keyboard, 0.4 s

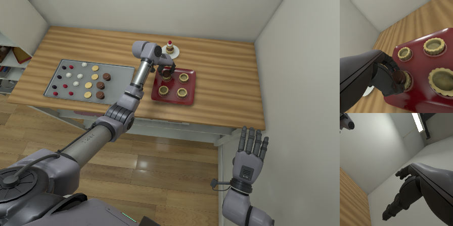R 272 521 91, 44 43 79, -7 -86 51, 96, tips 15 -12 123, 26 105 124, 5 106 125, -16 106 122, -40 102 103. L -19 676 512, 0 100 0, -92 0 -38, 39, tips 15 -19 124, 23 -73 125, 5 -72 125, -12 -42 58, -28 -39 52. Base. Camera 1524, 0 93 36, 100 0 0

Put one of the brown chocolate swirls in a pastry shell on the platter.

L> f3 x15 thumb 0 2 0
